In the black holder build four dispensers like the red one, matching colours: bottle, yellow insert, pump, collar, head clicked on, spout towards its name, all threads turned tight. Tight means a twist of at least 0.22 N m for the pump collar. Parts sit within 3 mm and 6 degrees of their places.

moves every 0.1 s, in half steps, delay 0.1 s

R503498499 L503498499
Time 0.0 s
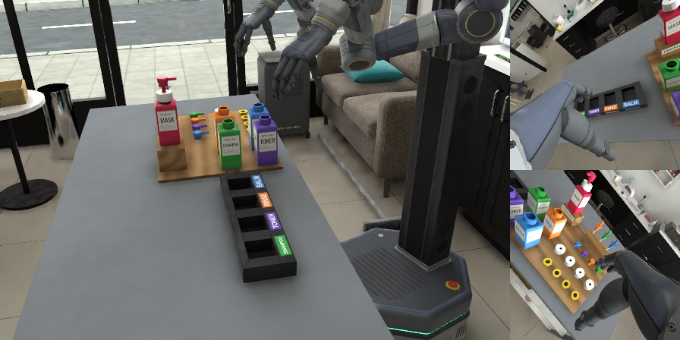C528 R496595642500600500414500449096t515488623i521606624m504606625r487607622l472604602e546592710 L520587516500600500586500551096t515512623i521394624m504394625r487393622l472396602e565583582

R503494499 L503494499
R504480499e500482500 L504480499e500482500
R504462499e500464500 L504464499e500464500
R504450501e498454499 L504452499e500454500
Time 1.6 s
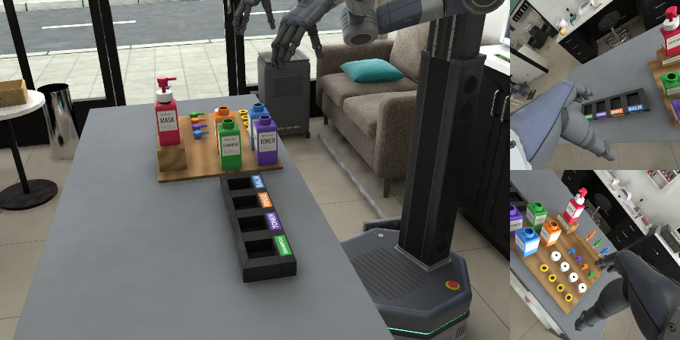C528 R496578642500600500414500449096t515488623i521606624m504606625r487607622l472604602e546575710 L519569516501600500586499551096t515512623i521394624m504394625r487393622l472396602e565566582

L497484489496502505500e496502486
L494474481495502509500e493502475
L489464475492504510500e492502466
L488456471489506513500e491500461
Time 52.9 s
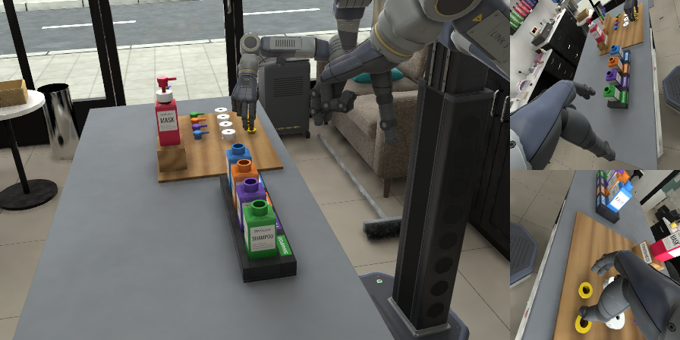C528 R489643607500600500484500401066t515506624i524587626m506588625r490540566l479539560e565599641 L533567413500600500570500429096t515512623i523394624m506394625r490460566l479461560e606556418

hold
R504506500t500508500i500492500m500492500
R504514500t500512500i500489500m500488500
R502518500t500511500i500489500m500488500
R502518502t500510500i500488500m500488500
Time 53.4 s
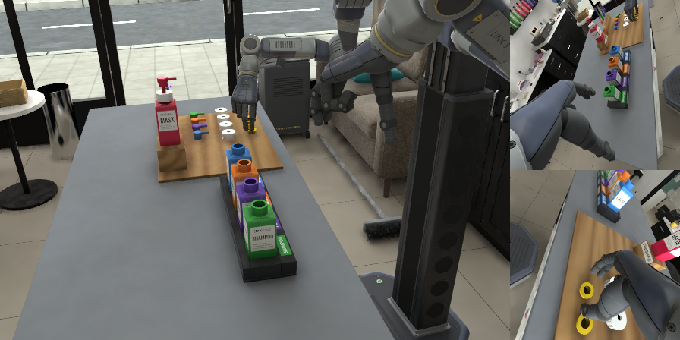C528 R489644606500600500484500401052t515513625i524580626m506581625r490540566l479539560e565599641 L533567413500600500570500429096t515512623i523394624m506394625r490460566l479461560e606556418

R502518502t500510500i500487500m500488500
R502516502t500510500i500494500m500495500
Rt500503500i500495500m500495500
R502502500m500499500
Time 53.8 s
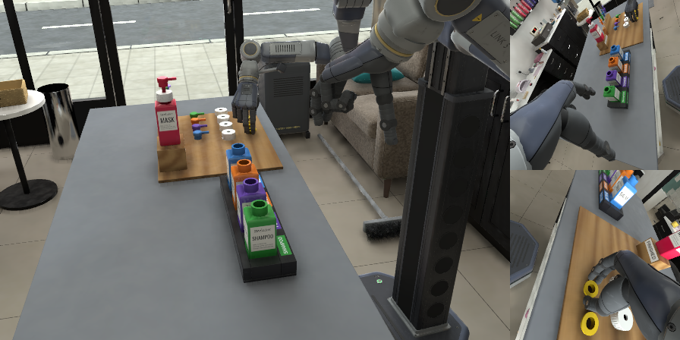C528 R489648606500600500484500401027t515525625i524567626m506567625r490540566l479539560e566600639 L532567413500600500570500429096t515512623i523394624m506394625r490460566l479461560e606556418

R502502500t500503499i499496499m500496499l500500499
Rt500509497i499496498m500496498r500500497l500500498
Rt501512497i499495498m500495498l501500497
R500500502r500500497
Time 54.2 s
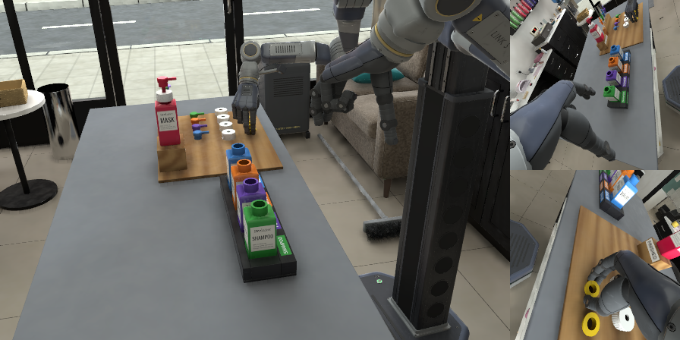C528 R490649606500600500484500401024t515526624i523564625m506566625r490540565l479539559e566600639 L533567413500600500570500429096t515512623i523394624m506394625r490460566l479461560e606556418

Rm500495498r500500497l501501497
hold
Rr500500497l500500498
Rr500501497l500500498
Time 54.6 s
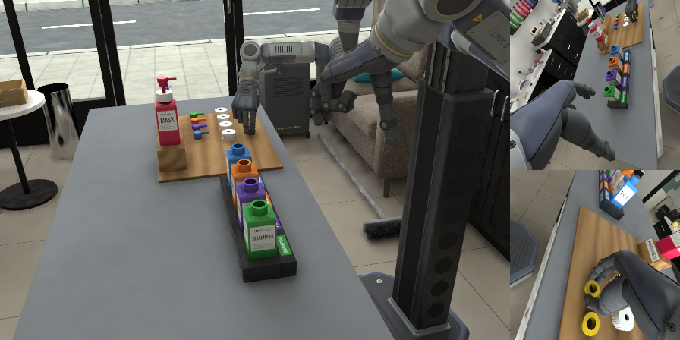C528 R489649606500600500484500401023t516526624i523564625m507566625r490540561l479540555e566600639 L532567413500600500570500429096t515512623i523394624m506394625r490460566l479461560e606556418

hold
Rr500501498l500501498
hold
hold
R502488498r500501498l500501499
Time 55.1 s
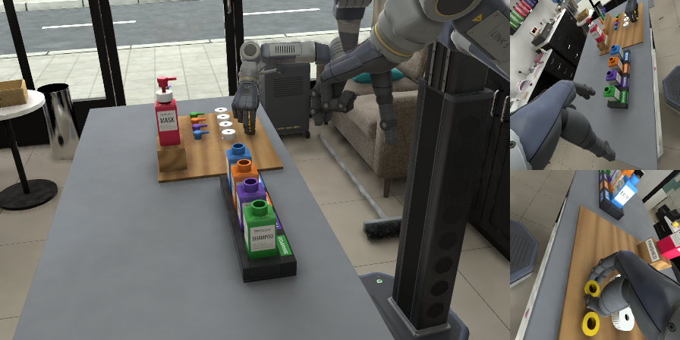C528 R489649606500600500484500401023t516526624i523564625m507565625r490541558l479540552e566600639 L533567413500600500570500429096t515512623i523394624m506394625r490460566l479461560e606556418

R502474492
R503462474e494492510
R504458452
R505458426
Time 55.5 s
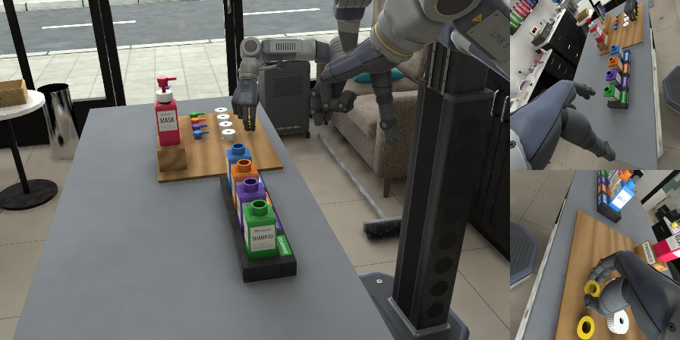C528 R490644604500600500484500401023t516526624i523564625m507565625r490542556l478541551e565599640 L532567413500600500570500429096t515512623i523394624m506394625r490460566l479461560e606556418

R506460406500502500500
R505462400502502502500
R507460400500502504500
R507460398500502504500
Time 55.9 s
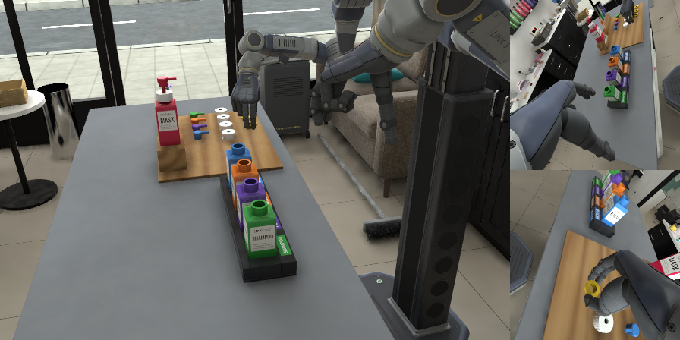C528 R490635585499600501484501401023t516526624i523564625m507565625r490542556l478541551e561601638 L533567412500600500570500429096t515512623i523394624m506394625r490460566l479461560e606556418

R507460398500500504500
R507460400500500506500
R507462400500502506500e431502477
R507462400500502506500t499511497r499501500l500501500e421496472
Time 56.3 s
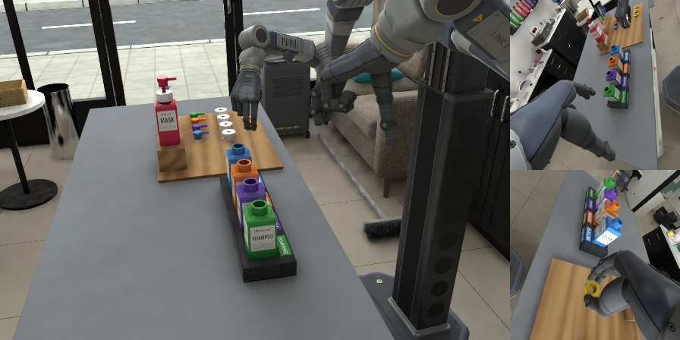C528 R491626562496600501483501401023t516526624i523564625m507565625r490542556l478541551e549604634 L533567412500600500570500429096t515512623i523394624m506394625r490460566l479461560e606556418

R507460400500502508500e414492464
R507460398500502508500
R507462398500502506500
R509462398500502506500
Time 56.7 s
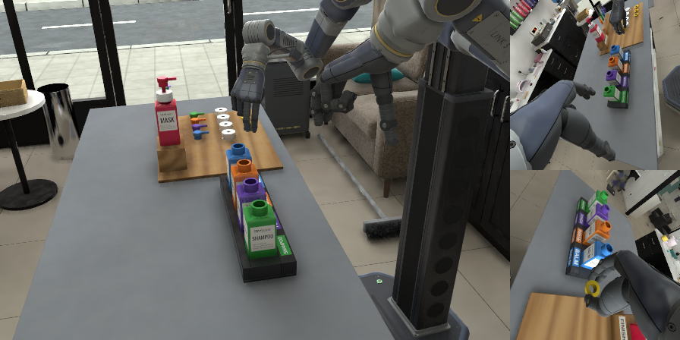C528 R492618540491600502482501402023t515527624i524564625m507566625r490543556l478542551e530602626 L533567412500600500570500429096t515512623i523394624m506394625r490460566l479461560e606556418

R509466398500502508500t501510498m499494498
R509474396500502508500
R509484394500502508500e432466413
R509492392500502508500e444466409
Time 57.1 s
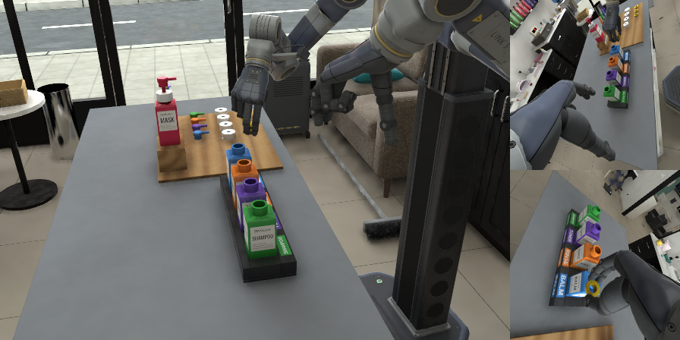C528 R493611517486599503480501402023t515527624i523564625m506566625r490543556l478542551e511596609 L532567412500600500570500429096t515512623i523394624m506394625r490460566l479461560e607556418

R509498392500502508500e460468404
R509500392500502506500
R507500394500500506500
R507498394500500506500
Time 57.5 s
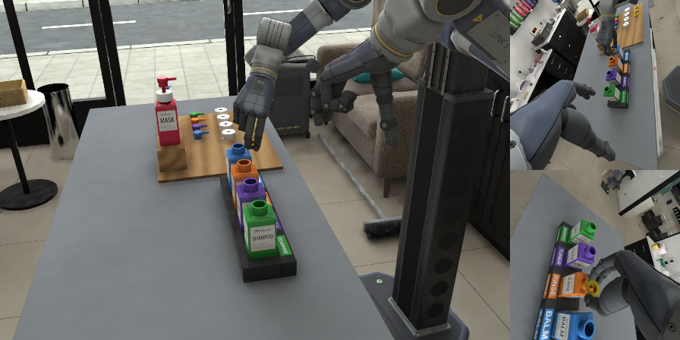C528 R494610493482598505478500402023t515527624i523564625m506566625r490543556l478542551e501589588 L533567412500600500570500429096t515512623i523394624m506394625r490460566l479461560e607556418

R507500394500502506500
R505504394500502506500e505460404
R505506396500500504500
R504506408
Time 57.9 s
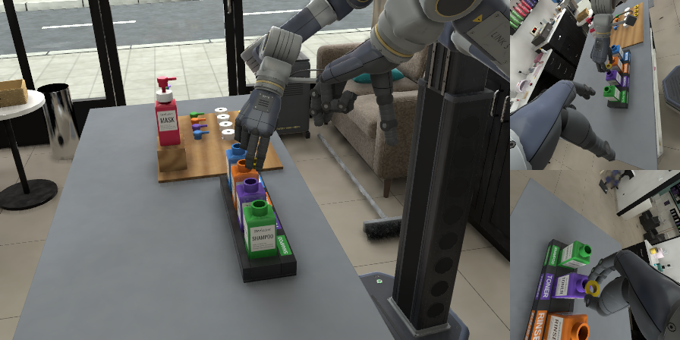C528 R496610469478597506477500403023t515527624i523564625m506566625r490543556l478542551e501581566 L533567412500600500570500429096t515512623i523394624m506394625r490460566l479461560e607556418

R504508422500500502500
R503508440
R502508456498500502500
R499508474
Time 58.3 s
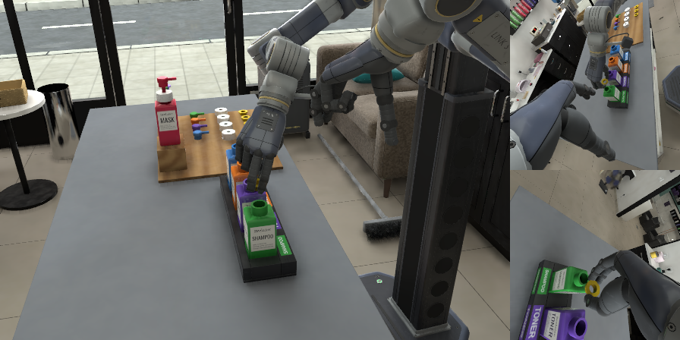C528 R497611450477597506477501403023t515527624i523564625m506566625r490543556l478542551e506574550 L533567412500600500570500429096t515512623i523394624m506394625r490460566l479461560e607556418

R499504486
R498502494
hold
R502500504
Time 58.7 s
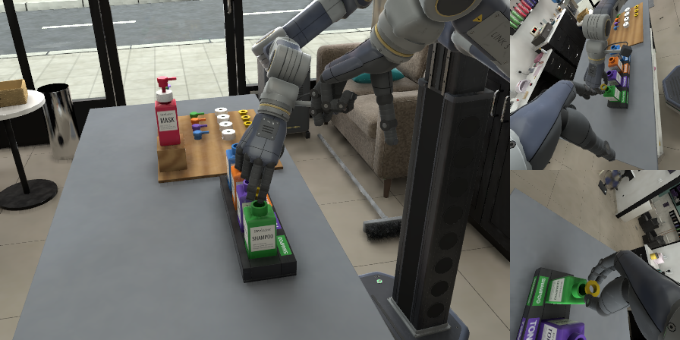C528 R496612446476597506477500403023t515527624i523564625m506566625r490543556l478542551e508573546 L533567412500600500570500429096t515512623i523394624m506394625r490460566l479461560e607556418

hold
R502500504500500502500
R504506504
R506512506500500504500
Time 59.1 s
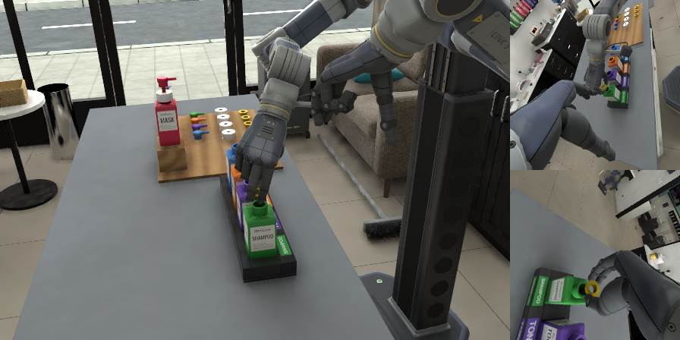C528 R496613446476597505477500403023t515527624i523564625m506566625r490543556l478542551e508573546 L533567412500600500570500429096t515512623i523394624m506394625r490460566l479461560e607556418

R504512506
R502510504
R502508502
hold
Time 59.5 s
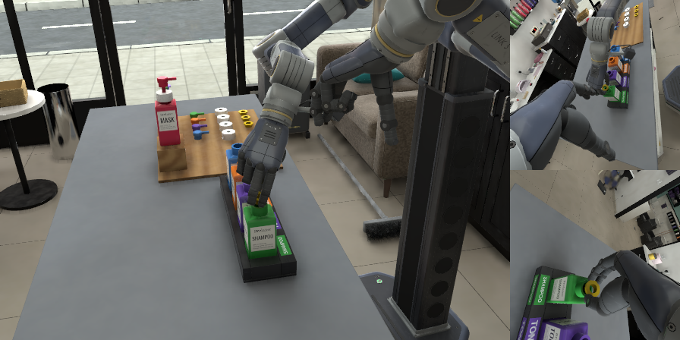C528 R497615446474596505477499403023t515527624i523564625m506566625r490543556l478542551e509575547 L533567412500600500570500429096t515512623i523394624m506394625r490460566l479461560e607556418

R504502502
R506500502
R508500502500500498500
R508498502498500496500
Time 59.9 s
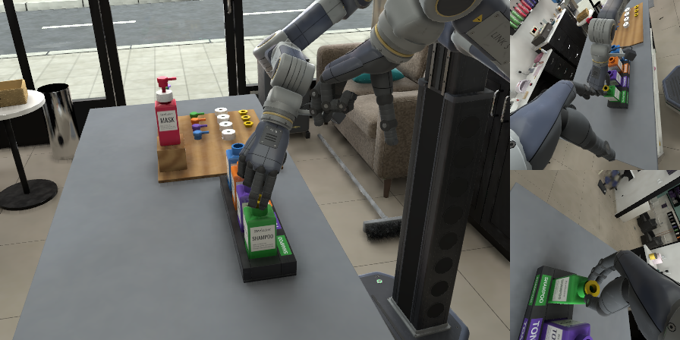C528 R497616446474596505477499403023t515527624i523564625m506566625r490543556l478542551e509575547 L533567412500600500570500429096t515512623i523394624m506394625r490460566l479461560e607556418

R504500502497500488500
R498500504495500480500
R494500504495500478500e494498508
R494502504495500480500
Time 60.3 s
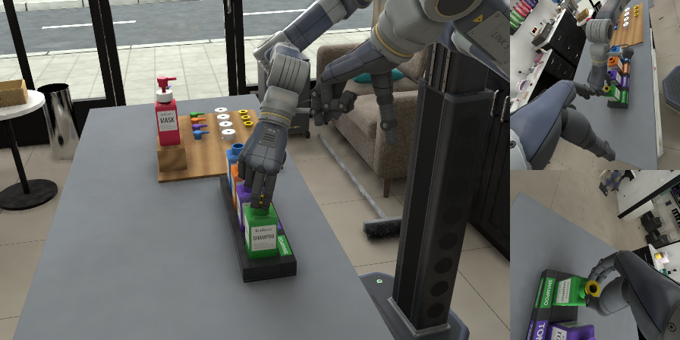C528 R498616446483598503477499403023t515527624i523564625m506566625r490543556l478542551e509576548 L533567412500600500570500429096t515512623i523394624m506394625r490460566l479461560e607556418

R496500504497500488500
hold
hold
hold
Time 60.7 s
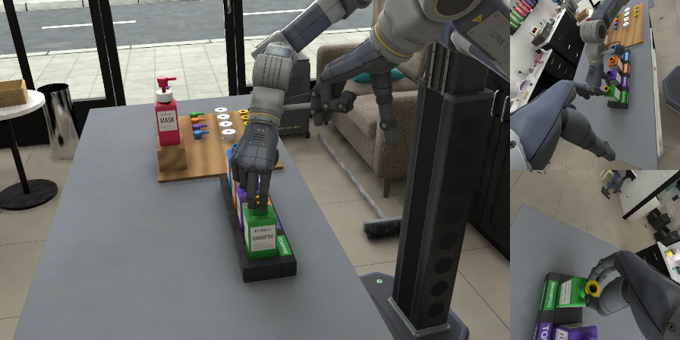C528 R497617446493600501477499403023t515527624i523564625m506566625r490543556l478542551e508576549 L532567412500600500570500429096t515512623i523394624m506394625r490460566l479461560e607556418

hold
R502500504
R504500506
hold
hold
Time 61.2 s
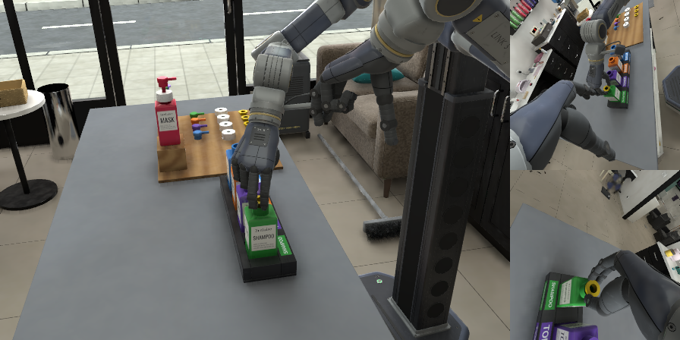C528 R498617446493600501477499403023t515527624i523564625m506566625r490543556l478542551e508576549 L533567412500600500570500429096t515512623i523394624m506394625r490460566l479461560e607556418

hold
Rt500505499i500498500m500497499
R500498502t500499500i500499500m500499500
R500496502t500498500i500501500m500501500
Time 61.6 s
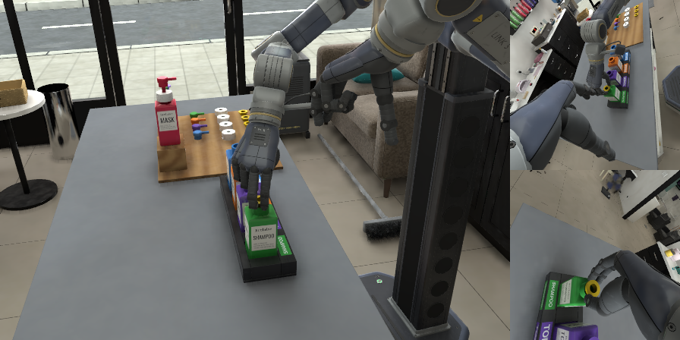C528 R498617446492600501477499403023t515527624i524564625m506566625r490543556l478542551e508576549 L533567412500600500570500429096t515512623i523394624m506394625r490460566l479461560e607556418

R502494502500500498500t500498500i500503500m500503500
R502484504498500492500t500497500i500505500m500504500
R500476506497500486500t500493500i500509500m500508500r500499502l500499501
R499478518t500493500i500509500m500508500r500499504l501498505
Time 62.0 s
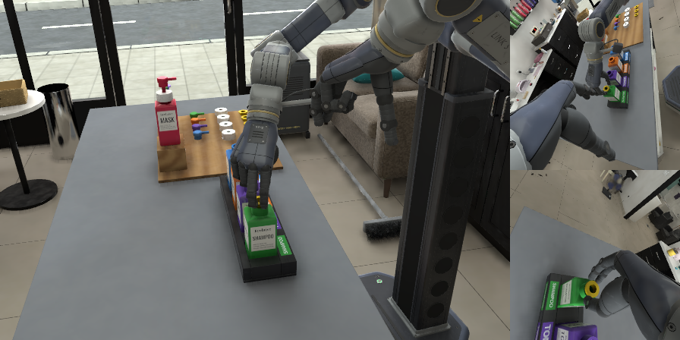C528 R498615446497600501477500403031t515523624i524568625m506570625r490543556l478542551e508576549 L533567412500600500570500429096t515512623i523394624m506394625r490460566l479461560e607556418

R502488532500500496500i500507500l500499503
R504494536r500499506l501498504
R502500532l501499503
R503506520r500499504l501499504
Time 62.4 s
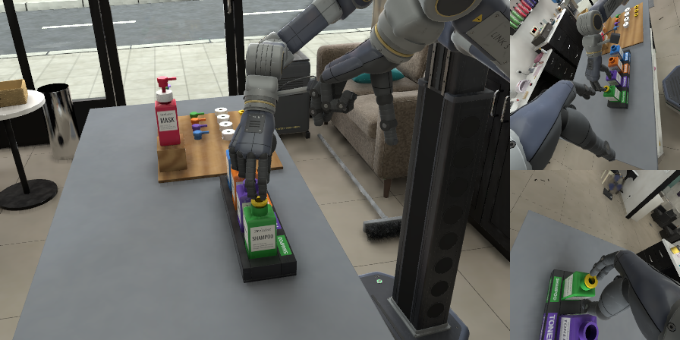C528 R498613452500600500477500403044t515517624i524577625m506577625r490541562l478540556e505577554 L533567412500600500570500429096t515512623i523394624m506394625r490460566l479461560e607556418

R504512508r500500502l500500502
R502516504r500500502l500500502
R502518504
R500518504
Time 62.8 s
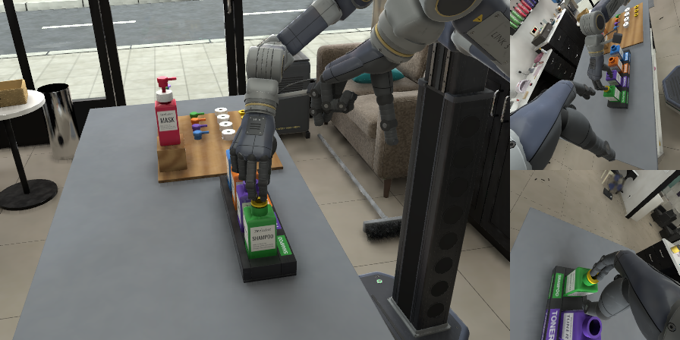C528 R498615454500600500477500403045t515517624i524577625m506577625r490541566l478539559e505580556 L533567412500600500570500429096t515512623i523394624m506394625r490460566l479461560e607556418

R500518504m501501501
R502518506i500501501
Ri500502501m501502501
hold
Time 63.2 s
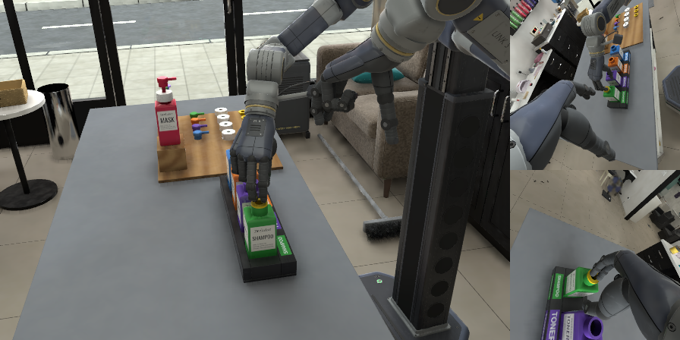C528 R498616453500600498477498403044t515517624i524576625m506576625r490541566l478539560e506581556 L533567413500600500570500429096t515512623i523394624m506394625r490460566l479461560e607556418

Rm500502501
Rt500497500i500505501m500505501
R500508506
R500498506t500498500i500506500m500505501
R500486506i500505500m500504501
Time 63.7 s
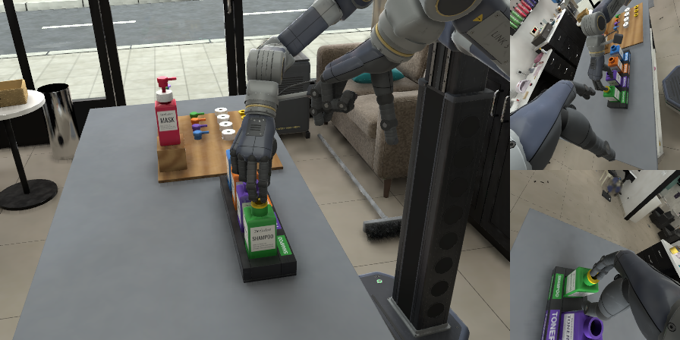C528 R498615454500600498477498403048t515515624i524577626m507579625r490541566l478539560e506581557 L533567413500600500570500429096t515512623i523394624m506394625r490460566l479461560e606556418

R502476508
R501468528i500499500m500499500e485490517
R499468554i500497500m500498499
R496480582m500498499
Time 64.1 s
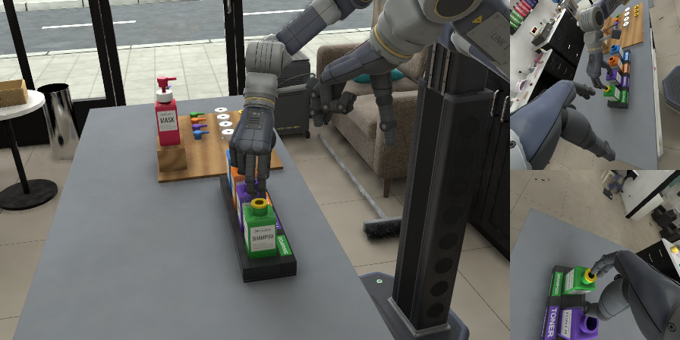C528 R498611456500600500477500403052t515514624i524582626m507582626r490541566l478539560e504579558 L532567412500600500570500429096t515512623i523394624m506394625r490460566l479461560e607556418

R495496600
R495502608500498500500m500499500
R495502608e500534588
R495500608
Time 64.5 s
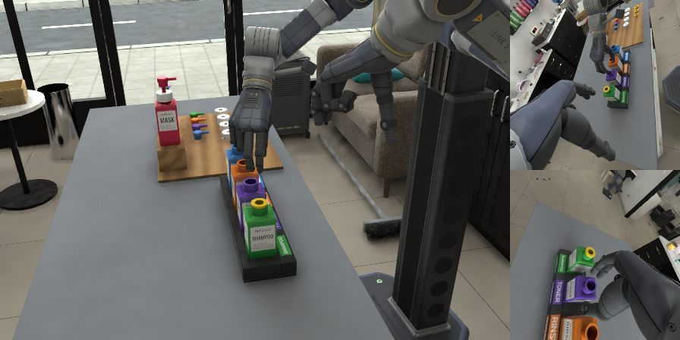C528 R496609476500600499477499403050t515514624i524579626m507580625r490541566l478539560e502586575 L532567412500600500570500429096t515512623i523394624m506394625r490460566l479461560e607556418

R495500608
R495502608502498498500
R493502610
R493502610502498500500e538526580
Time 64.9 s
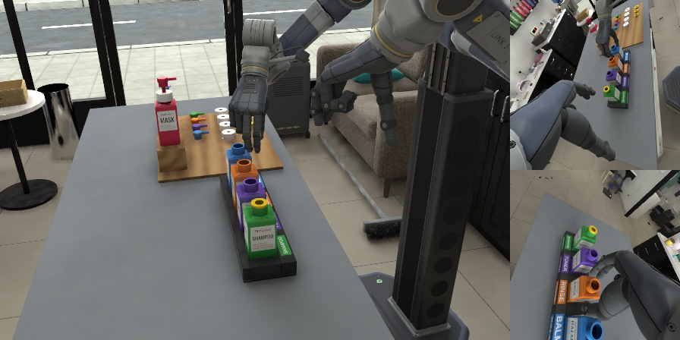C528 R495609499500600499478499402050t515514624i524579626m507579625r490541566l478539560e506594594 L533567412500600500570500429096t515512623i523394624m506394625r490460566l479461560e607556418

R495504608e544524578
R495508608500496500500
R495516608
R493524606
